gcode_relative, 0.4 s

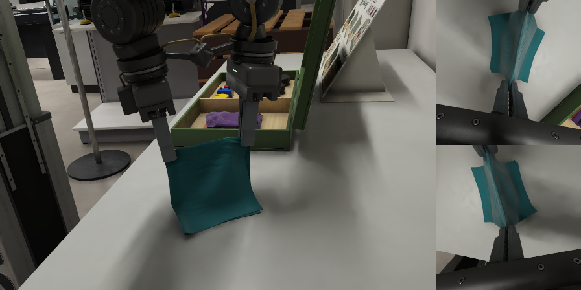R 393 -40 111, 9 5 -99, 68 -74 3, 3. L 487 46 112, -8 -11 -99, -67 74 -3, 4. Base. Camera 730 -460 356, -46 79 -41, 88 47 -9

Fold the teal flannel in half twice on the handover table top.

T1 G91 G1 X17.8 Y-5.3 Z33.8 A-0.7 B-0.5 C5.0 S1.8
T2 G91 G1 X10.1 Y1.9 Z33.2 A-0.5 B-0.8 C5.2 S0.0
